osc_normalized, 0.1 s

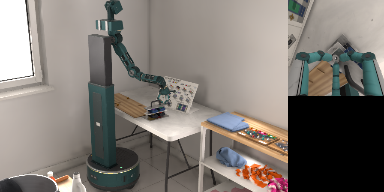R 261 -431 117, 0 0 -100, -100 0 0, 22, tips 0 -20 136, 17 10 136, -17 10 136. Base. Camera -2329 -2419 1288, 72 62 -32, 65 -76 0

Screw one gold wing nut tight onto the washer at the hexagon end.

[-0.002, 0.001, 0.000, 0.000, 0.000, 0.000, 0.70, 0.000, 0.000, 0.000, 0.000, 0.000, 0.000, 0.000, 0.000, 0.000, 0.000, 0.000, 0.000]
